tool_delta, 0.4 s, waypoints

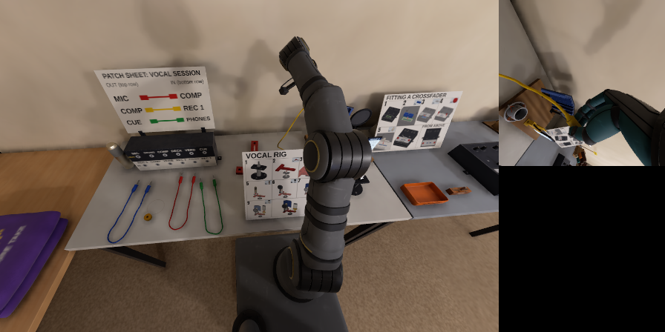R 250 321 574, 66 73 -17, 15 9 98, 10, tips 13 26 104, 18 49 105, 4 48 106. Base. Head -5 52. Camera 700, 0 79 61, 100 0 0

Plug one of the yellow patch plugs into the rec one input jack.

R436488435464474474490t500510497i499495498m500494498 B500500500
